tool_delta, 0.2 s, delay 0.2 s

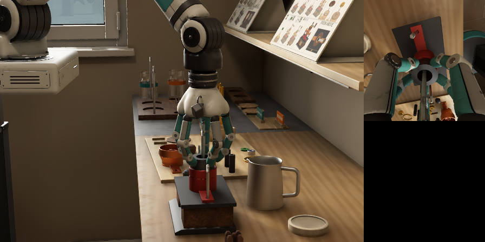R 42 350 1195, 0 100 0, -47 0 88, 43, tips 0 -30 146, 29 -9 146, 18 24 146, -17 24 146, -27 -9 146. Base. Camera 488, 0 22 97, 100 1 0

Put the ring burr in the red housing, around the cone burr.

R500500506500500500486t500511495i483506492m492485493r509489494l514504494 B500500500
